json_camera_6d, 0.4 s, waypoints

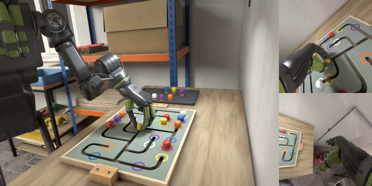R -233 -79 362, 8 95 31, 63 19 -75, 96, tips 15 -12 123, 21 106 124, 4 106 125, -13 107 122, -28 104 102. L 3 104 632, 8 95 31, -91 -6 41, 15, tips 14 -30 124, 24 -59 125, 6 -61 125, -10 -43 56, -22 -42 51. Base. Camera 329, -8 -95 -31
{"right": {"position": [-0.233, -0.079, 0.362], "rotation": [0.774, -0.251, 0.581, 0.628, 0.193, -0.754], "gripper": 0.096, "thumb": [0.015, -0.012, 0.123], "index": [0.021, 0.106, 0.124], "middle": [0.004, 0.106, 0.125], "ring": [-0.013, 0.107, 0.122], "little": [-0.028, 0.104, 0.102]}, "left": {"position": [0.003, 0.104, 0.632], "rotation": [-0.406, 0.317, -0.857, -0.911, -0.058, 0.409], "gripper": 0.015, "thumb": [0.014, -0.030, 0.124], "index": [0.024, -0.059, 0.125], "middle": [0.006, -0.061, 0.125], "ring": [-0.010, -0.043, 0.056], "little": [-0.022, -0.042, 0.051]}, "base": [0.000, 0.000, 0.000]}

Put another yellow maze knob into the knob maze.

{"right": {"position": [-0.233, -0.079, 0.362], "rotation": [0.774, -0.251, 0.581, 0.628, 0.193, -0.754], "gripper": 0.096, "thumb": [0.015, -0.012, 0.123], "index": [0.021, 0.106, 0.124], "middle": [0.004, 0.106, 0.125], "ring": [-0.013, 0.107, 0.122], "little": [-0.028, 0.104, 0.102]}, "left": {"position": [-0.019, 0.110, 0.618], "rotation": [-0.406, 0.315, -0.858, -0.910, -0.058, 0.410], "gripper": 0.000, "thumb": [0.014, -0.039, 0.122], "index": [0.023, -0.057, 0.124], "middle": [0.006, -0.055, 0.123], "ring": [-0.010, -0.042, 0.056], "little": [-0.021, -0.041, 0.052]}, "base": [0.000, 0.000, 0.000]}
